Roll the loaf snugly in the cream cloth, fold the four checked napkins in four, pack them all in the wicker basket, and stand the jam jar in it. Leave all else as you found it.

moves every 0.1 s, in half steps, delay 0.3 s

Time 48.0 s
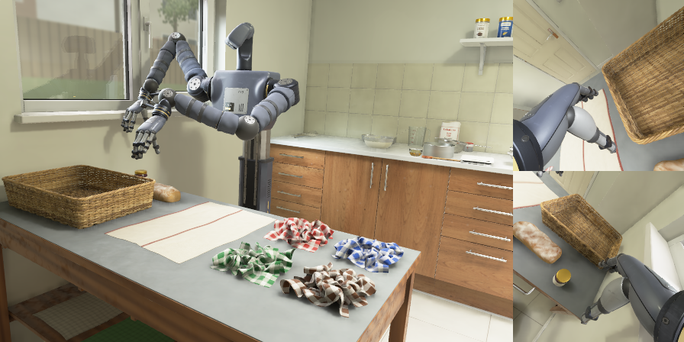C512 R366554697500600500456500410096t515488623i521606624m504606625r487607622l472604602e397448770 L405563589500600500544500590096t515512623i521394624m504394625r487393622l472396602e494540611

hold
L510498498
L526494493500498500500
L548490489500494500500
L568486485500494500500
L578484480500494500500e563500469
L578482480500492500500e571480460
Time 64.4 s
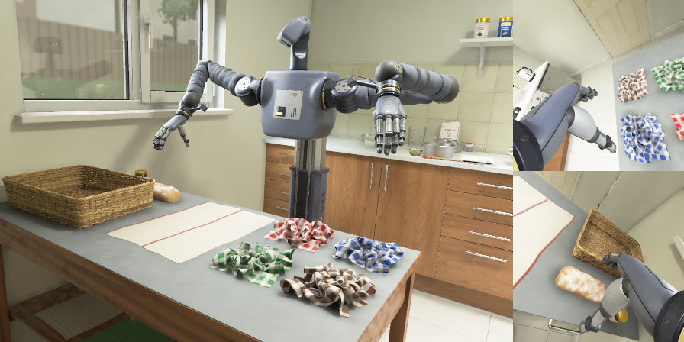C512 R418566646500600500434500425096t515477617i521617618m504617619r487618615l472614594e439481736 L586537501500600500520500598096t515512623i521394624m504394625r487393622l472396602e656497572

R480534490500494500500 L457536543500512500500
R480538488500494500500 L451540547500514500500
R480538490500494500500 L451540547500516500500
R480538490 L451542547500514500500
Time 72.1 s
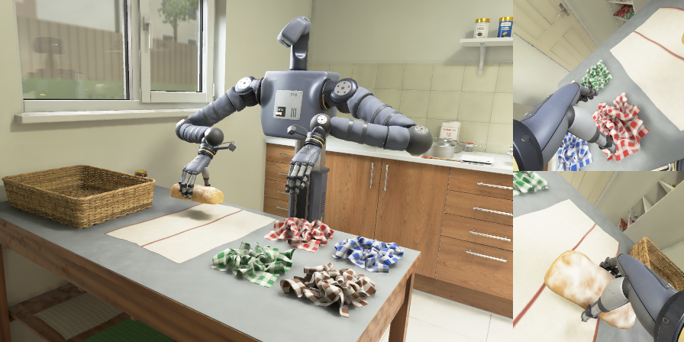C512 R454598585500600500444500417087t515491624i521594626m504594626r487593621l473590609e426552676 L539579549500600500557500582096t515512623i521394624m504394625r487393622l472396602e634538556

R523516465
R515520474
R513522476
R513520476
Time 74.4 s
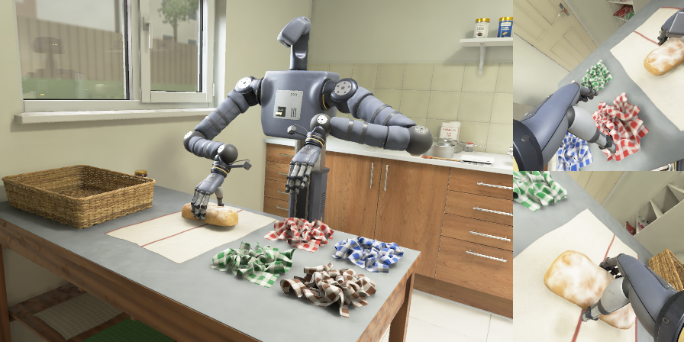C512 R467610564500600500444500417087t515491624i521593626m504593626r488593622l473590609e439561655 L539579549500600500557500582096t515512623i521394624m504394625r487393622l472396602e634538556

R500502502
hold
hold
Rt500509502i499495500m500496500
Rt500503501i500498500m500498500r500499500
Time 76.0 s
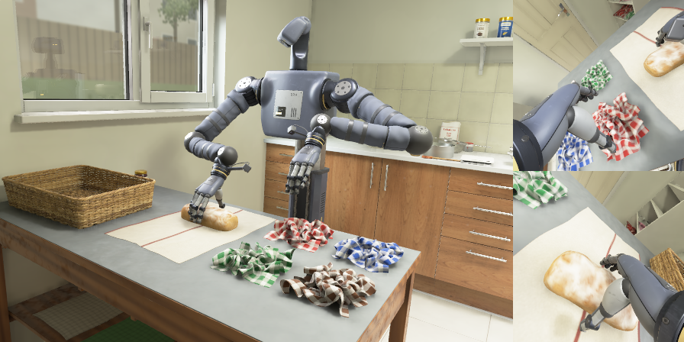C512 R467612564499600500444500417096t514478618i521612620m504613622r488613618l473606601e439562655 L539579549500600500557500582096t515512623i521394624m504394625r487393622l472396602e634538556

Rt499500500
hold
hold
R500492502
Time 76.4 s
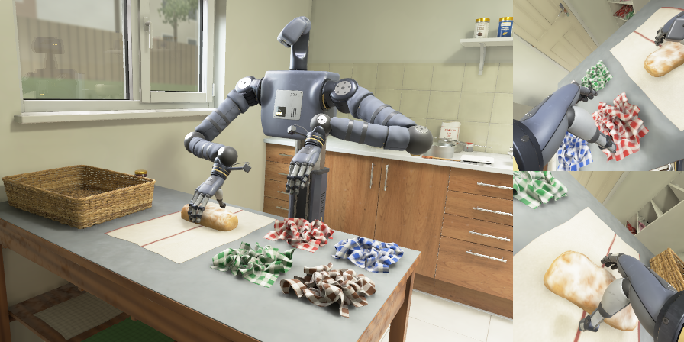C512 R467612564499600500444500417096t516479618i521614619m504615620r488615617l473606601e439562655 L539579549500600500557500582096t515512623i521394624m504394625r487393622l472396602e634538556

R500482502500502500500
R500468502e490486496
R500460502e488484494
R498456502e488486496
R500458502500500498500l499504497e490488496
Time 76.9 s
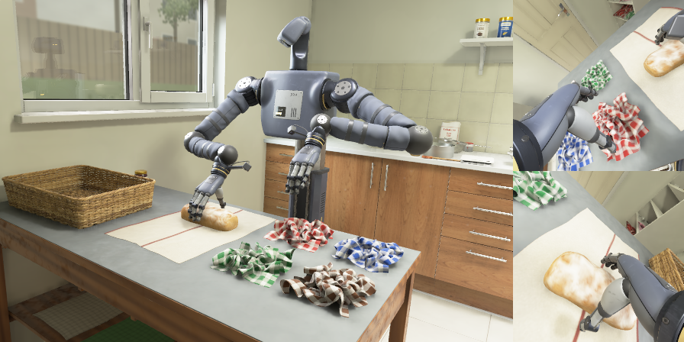C512 R467610564499600500443500418096t515479618i521614619m504615620r488615617l473606601e439561655 L539579549500600500557500582096t515512623i521394624m504394625r487393622l472396602e634538556

R500464502e492488496
R500474502e494492496
R500486500e496496496
R500494500
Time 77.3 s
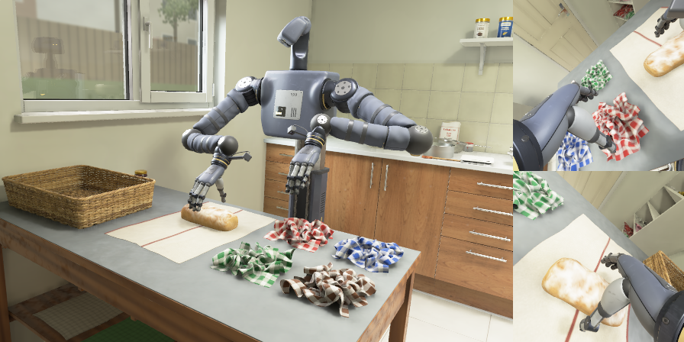C512 R467601565500600500443500418096t515479618i521614619m504615620r488615617l473607600e436558654 L539579549500600500557500582096t515512623i521394624m504394625r487393622l472396602e634538556

hold
Rl499504497
Rl499503498
Rt500501501i500499501r500499500
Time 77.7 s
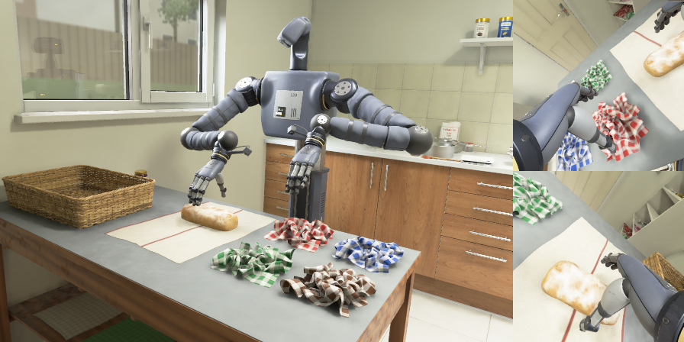C512 R467597565500600500443500418096t515479618i521614619m504615620r488615617l473607600e436557653 L539579549500600500557500582096t515512623i521394624m504394625r487393622l472396602e633539556

Rt500503502i501497503m500498501r499482503l500496502
Rt500506504i502493505m501494503r500444492l501469508
Rt500507504i502492504m502492504r502430464l505437492
Rt500506503i502494503m502493504r503451452l506439462
Rr502482461l505467454
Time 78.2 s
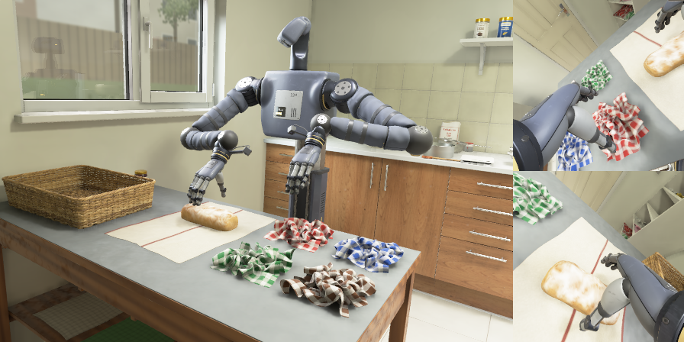C512 R467597565500600500443500418096t515480619i521614620m504615621r488610618l473608600e436557653 L539579549500600500557500582096t515512623i521394624m504394625r487393622l472396602e633538556

Rl502493472
Rr500499494
Rr500500498l501500498
Rr500500498l500500498 Lr500501500
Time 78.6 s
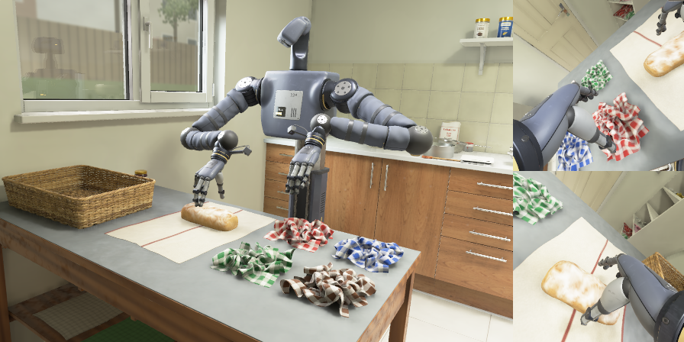C512 R467597565500600500443500418096t515487623i524606624m506607625r490541573l479538571e436557653 L539579549500600500557500582096t515512623i521394624m504394625r487393622l472396602e633538556

Rl500500498 Li501500500m501500500r500518501l500505503
Li502500500r501548490l503533506
Rl500500499 Li502500500m502500500r502562461l507560489
Lr502543450l507556460
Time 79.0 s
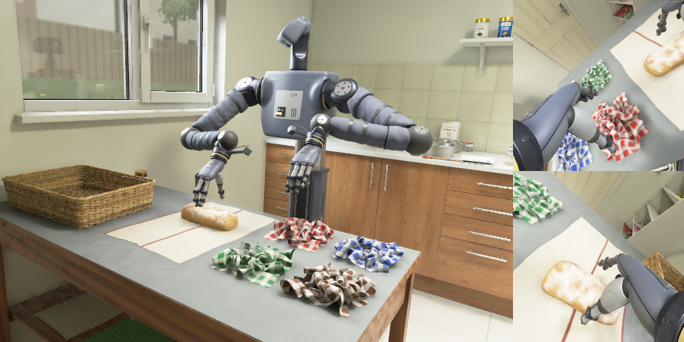C512 R467597565500600500443500418096t515487623i524606624m506606626r490540567l479539562e436557653 L539579549500600500557500582096t515512623i521394624m504394625r487393622l472396602e633538556

Lr501516459l502528455
hold
Ll501500492
Rt500503501i500494501m500497500 Lt500497501i500506501m500503500r501500497l501500496
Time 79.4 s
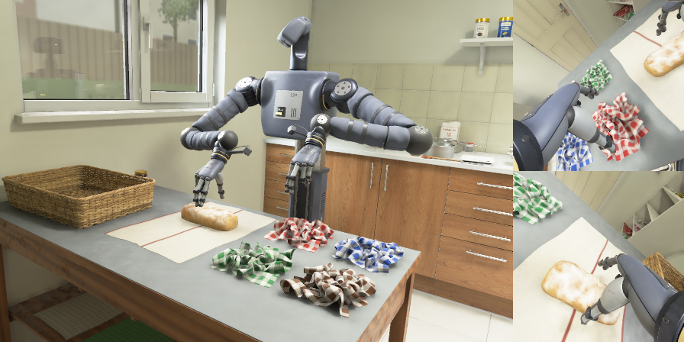C512 R467597565500600500443500418096t515487623i524606624m506606626r490540566l479539560e436557653 L539579549500600500557500582096t515512623i523394624m506394625r489458586l478457590e633538556

R498500510500498500500t500512501i500486501m500489499 L496504506500502500500t500489501i500515501m500512500
R496500520500494500500i500486501m500489500 L492510512500506500500t500488501i501514501m500512500
R495498534500490500500t500512500i500489500m500488500 L486516518500510500500t500487500i501511500m500512500l500500499
R493498544500486500500t500511500i500489500m500488500 L483520524500514500500t500489500i500511500m500512500
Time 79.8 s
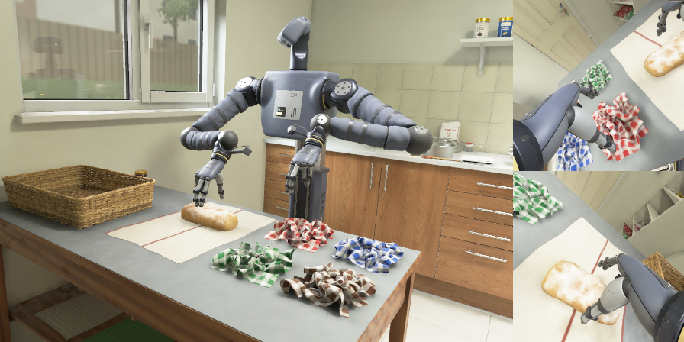C512 R467597565500600500443500418096t515489623i524601625m506604626r490540566l479539560e436557653 L539579549500600500557500582096t515511624i523399625m506396625r490460567l479461561e633538556

R493498548500484500500t500513500i500489500m500488500 L481522528500516500500t500487500i500511500m500512500
R493498548500484500500t500513500i500489500m500488500 L481522528500514500500t500487500i500511500m500512500
R493498546500484500500t500511500i500488500m500488500 L481524526500514500500t500489500i500512500m500512500
R493498548500484500500t500510500i500488500m500488500 L483524526500516500500t500490500i500511500m500512500
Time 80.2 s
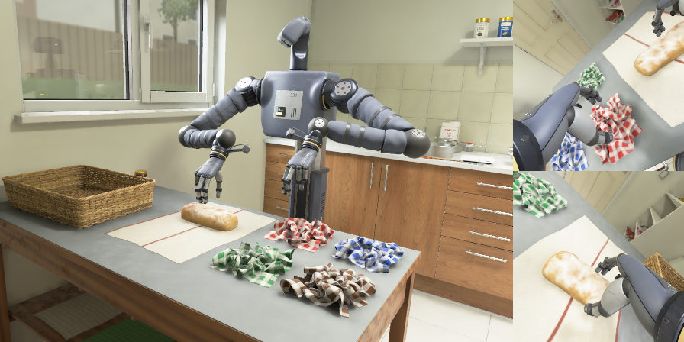C512 R466597573500600500450500413065t515506624i524584626m506587625r490540566l479539560e432556660 L536582554500600500564500577064t515494624i524416626m506413625r490460566l479461560e632541557

R493500548500484500500t500509500i500494500m500489500 L483522526500516500500t500491500i500506500m500510500
R493498548500486500500t500508500i500496500m500495500 L481522526500516500500t500496500i500504500m500505500
R493498548502486500500t500503500m500497500 L481522526500514500500t500497500m500503500
R493498548502484500500 L481522526500514500500i500502500
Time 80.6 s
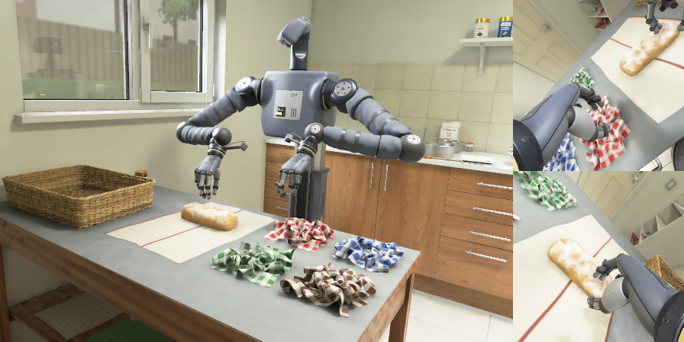C512 R464597583500600499461499408036t515520624i524570626m506572625r490540566l479539560e427553671 L532588559500600500572500569036t515480625i524430626m506428625r491460566l479461560e629546558

R493502548500482498500t501503499i500497499m500497499r500500499l500500499e483464554 L481522526500516500500t500492498i499505498m500505498r500500499l500500499
R493506548500482498500t500502500i500500499m500499500r500500501e485462556 L483522526500518500500t500498500i500500499m500501500r499500500l501500500
R495510550500482500500r500500501e489466554 L485522528500520500500i500498500m500499500
R497514550500480500500i500501500 L485522526500520500500r500500501
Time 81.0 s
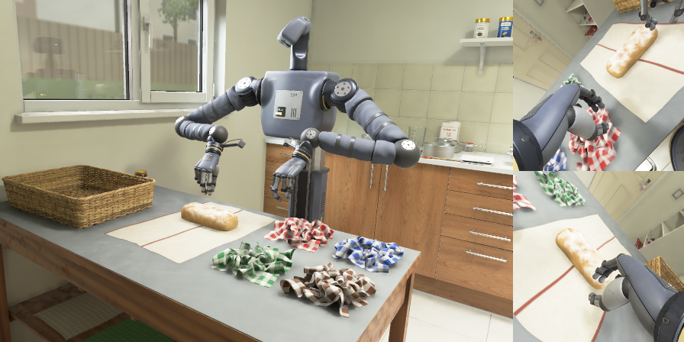C512 R463596594500600500472500404028t515525624i524567626m506568625r490540566l479539560e423548683 L528592565500600500580500561028t515476624i524433626m506433625r491460566l479461560e626550559

R495516550500480500500 L485520524500520502500
R495516550500480500500 L485518524500520502500
R497518550500480500500 L485520526500520500500
R497516550500480500500 L485522526500520500500
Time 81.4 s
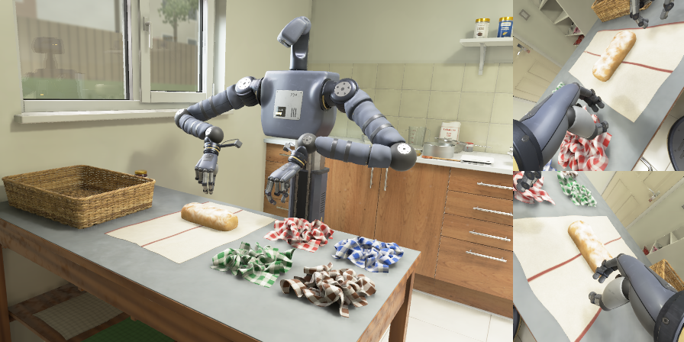C512 R462599604500600500486500401025t515526624i524567625m506567625r490540567l478539559e421541695 L524597571501600500588500548026t515474624i524433625m506433625r490460566l479461560e623553559

R495516550500480500500 L485520526500520500500
R495516548500480500500 L485520524500520500500
R497520542500484498500 L486522520500516500500
R499522530502488498500 L490524514500512500500
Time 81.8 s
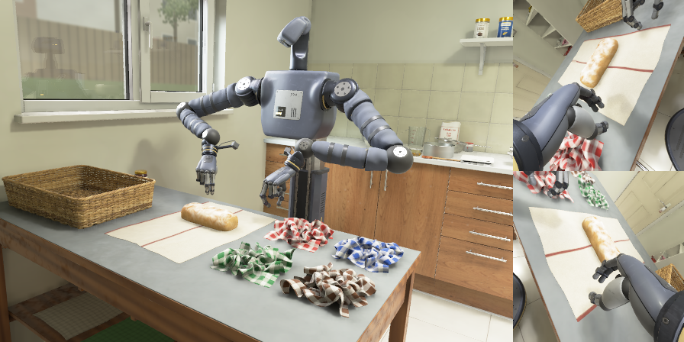C512 R461602615500600499501499400025t515526624i524567625m506567625r490540567l478539559e421533706 L521602576500600500594500534027t515474625i524432625m506433625r490460566l479461560e621555560

R498524516502492500500 L496526508
R500526504 L500528502
R500524500 L500524500e502500502
R500518500 L500516500e500498498
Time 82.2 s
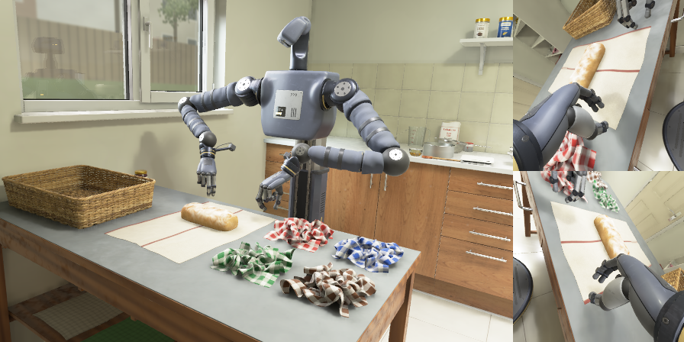C512 R460607623500600500512500401025t515526624i524567625m506567625r490540567l478539559e421527712 L518607580500600499597500524027t515474625i524432625m506433625r490460566l479461560e619557560

hold
L500502500
L500500500
R500500500
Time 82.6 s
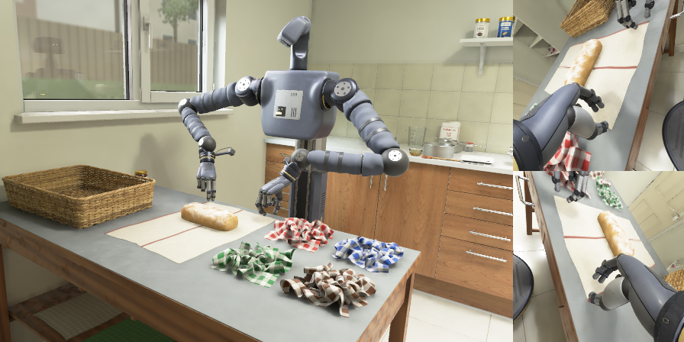C512 R460611624500600500513500401025t515526624i524567625m506567625r490540567l478539559e422529712 L518611580500600499597500524027t515474625i524432625m506433625r490460566l479461560e619558561

hold
R500508500 L500508500
R500512500 L500518500
R502512500 L500522502
R500510500 L500522500
R500504500 L500516500
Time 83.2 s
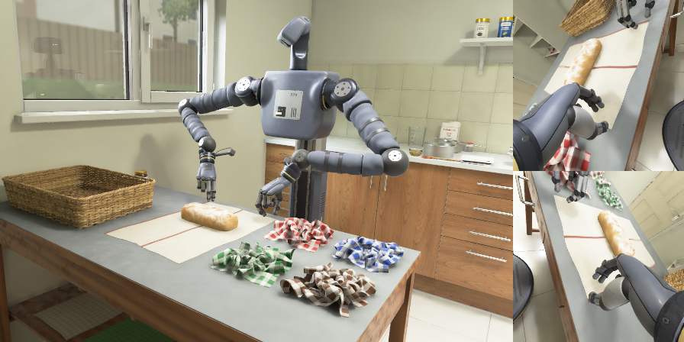C512 R460612623500600500513500401025t515526624i524567625m506567625r490540567l478539559e422530712 L518612580500600499597500524027t515474625i524432625m506433625r490460566l479461560e619558561

L500510500
R500502500 Lt500499500
L502508498
R498504498 L502506498t501498500
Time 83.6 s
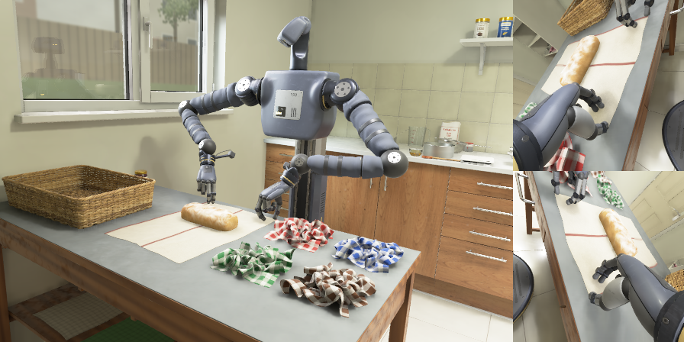C512 R460614623500600500513500401025t515526624i524567625m506567625r490540567l478539559e422531711 L518615580500600499597500524027t515475625i523433625m506433625r490460566l479461560e619560562

hold
R500502500 Li501500501
R500502500 L502506500
hold
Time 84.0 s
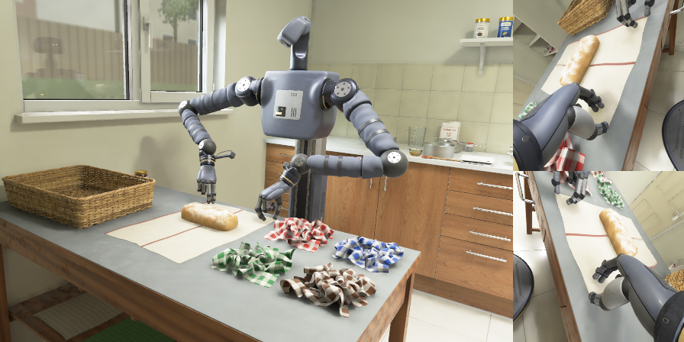C512 R460614624500600500513500401025t515526624i524567625m506567625r490540567l478539559e422531711 L518615580500600500597500524027t515475624i523433625m506433625r490460566l479461560e618560562

L502506500t500497499
Li500499500
hold
Rt500502500i500498501m500498500 Lt500498500i500501500m500502500
R500502498t500505499i500499500m500498499r500500499 L502506500t500495499i500504499m500502499r500500499l500500499
R500504498t500501500i500499500m500499500 L500506500t501488497i499508498m500506498r500500497l500500498
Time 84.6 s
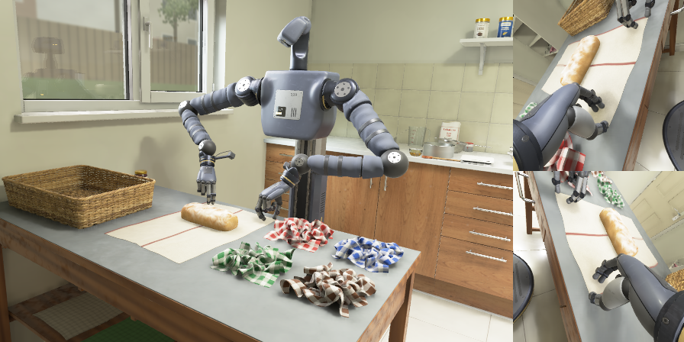C512 R460615624500600500513500401025t515526624i524567625m506567625r490540567l478539559e422531711 L518615580500600499597500524025t515473624i524434626m506433625r490460566l479461560e619559562

Lt501483495i499511497m500508497l500500497
R502502500t500501500i500498500m500498500 L502508500t501485495i499511497m500507498r500500497
R502502498t501505499 Lt501487495i499510497m500507498r500500497l501499497
R502504498t501514496i499493498m500493497r500500497l501501498 Lt499514505i500495502m500495503r500500502l500500502
R500500500t502522493i498490497m500490496 L500500500500500500500i501492503r500500502l500500502
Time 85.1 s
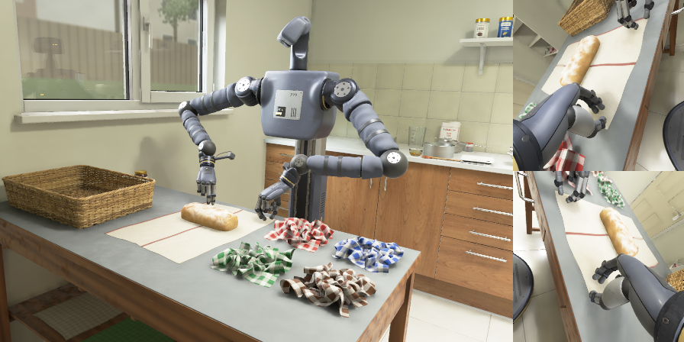C512 R460615623500600500513500401022t515529624i524566625m506566625r490540566l478539559e422532711 L517616580500600499597501524008t516461621i523439624m506438623r490460564l479461558e618560562

R500498502i499491497r500500497l501501497 Li501491503
Ri499494499r500500497 Lt499508502i501491502r500500502l500500502
Ri500495499m499497499l500500498 Lt499507502i501492502
Rt501505499r500500497l500500498 Ll500500501
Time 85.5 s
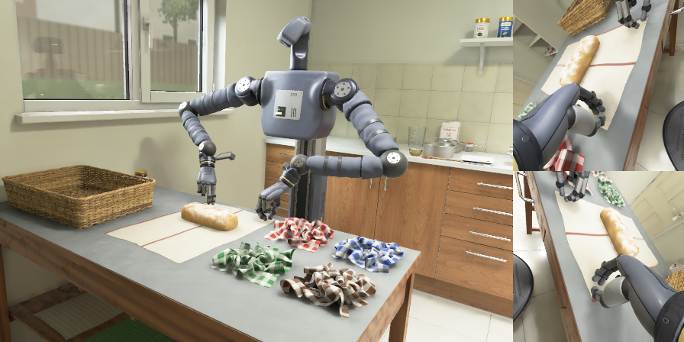C512 R460616623500600500513500401008t516538622i523561624m506560623r490540564l479539558e422532711 L517616580500600499597500524004t516460622i523443623m506440624r490460563l479461557e618560562

Rt499484505i501506502m500507504r500500505l500499504 Lt499506501m500500501
R500496500r500500505 L502500500t499506501m500501500
R500492500t499484504i500508502m501508503r500501504 L502496500t499510501i501491501m500497500
R500490498t500484501i500512500m500513500r500500501 L500492498500500500500t500518500i500483500m500489500
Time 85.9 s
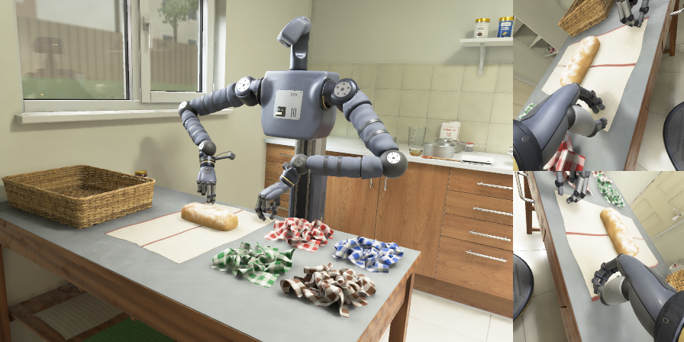C512 R460615623500600500513500401000t516547619i523556623m505555622r490540561l479540555e422532711 L517615580499600499597501524016t515467624i523437625m506436625r490460566l479461560e618560562

R500490496498500500500t500487501i500512500m500512500r500500501 L498490498500500502500t500512500i500487499
R498492496496500500500m500509500 L496492498t501504499i499497499
R498496496496500500500t500496500 L496496498498500504500i500504499
R498500494496500500500 L494498498t500497500
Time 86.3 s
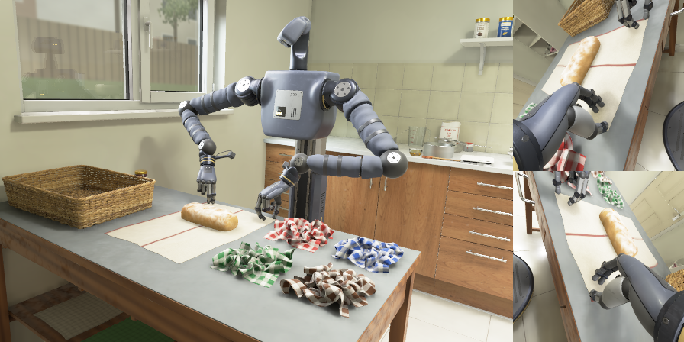C512 R460614623500600500513500401017t515531624i523563626m506563625r490540565l479539559e422531711 L517615580500600500597500524027t514475625i524430627m506435625r490460566l479461560e618560562

R498502494496500498500 L494500498500502504500i500503500
R500500494496500498500 L494500498500502504500t500499500
R498500494496500500500 L496502498
R500502496 L496502500500500502500
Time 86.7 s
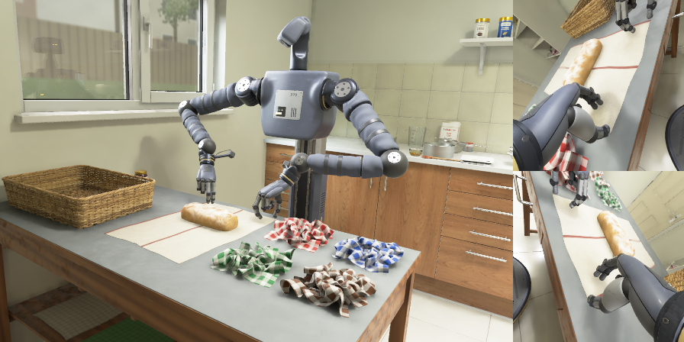C512 R460613622500600498513498401039t515520624i524574625m506574625r490540566l479539559e422531711 L516614580497600499597503524042t515482624i524424625m506426626r490460566l479461560e618560562

R500506498498500500500 L496504500
R500508498 L498508498500500502500
R500510498 L500510500
R500508500 L502508500
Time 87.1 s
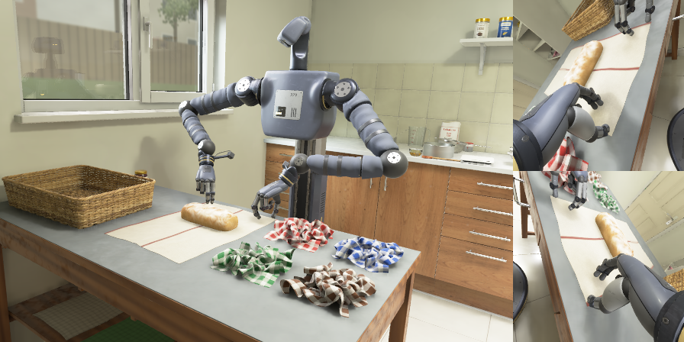C512 R459613621500600495513495401039t515520624i524574625m506574625r490540566l479539559e422531711 L515614580495600499597505523040t515481624i524426625m506426626r490460566l479461560e618560562

R500506500 L502506500
hold
L500506500
hold
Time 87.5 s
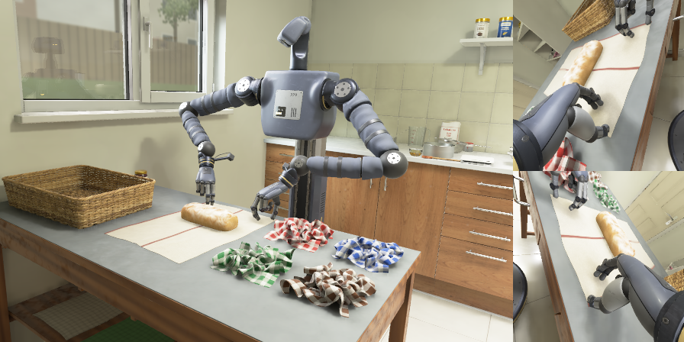C512 R459615620501600494513494401039t515520624i524574625m506574625r490540566l479539559e423533711 L515615579494600499597506523040t515481624i524426625m506426626r490460566l479461560e618560563

hold
Rt500499500 Lt501501501
hold
hold
R500504500t501499501
L502504500
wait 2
L500506500
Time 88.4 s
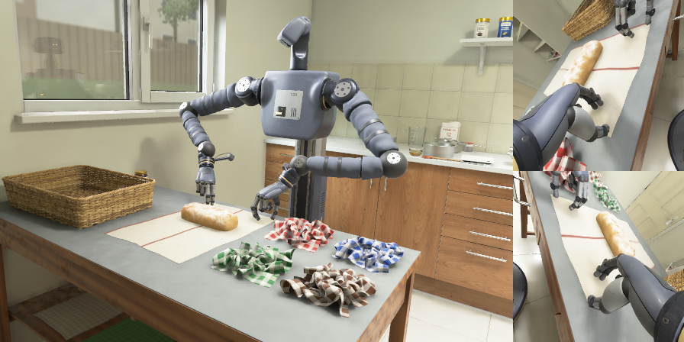C512 R460615620500600494513494401039t515520624i524574625m506574625r490540566l479539559e423533711 L514615579494600499597506523040t514480625i524426625m506426626r490460566l479461560e618560563

Rt501499500 Lt502502500
hold
R498506500
hold
hold
Rt501499500
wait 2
L502506500500500498500
R500504500504500500500 L500506500500500496500
R500506500506500500500 L500506500502500494500
R500506500506500500500 L500506500502500494500
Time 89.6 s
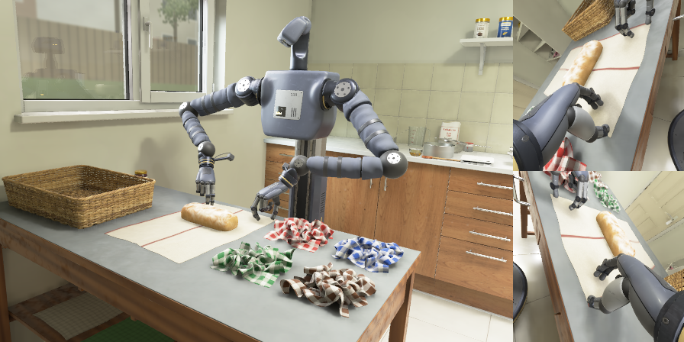C512 R459615620500600494513494401040t515519624i524574625m506574625r490540566l479539559e422533711 L515615579494600499597506523040t515481624i524426625m506426626r490460566l479461560e618560563

R500504500506500500500 L500506500502500494500t501502500
R500504500
L500508500t501503500
R500506502 L502508502
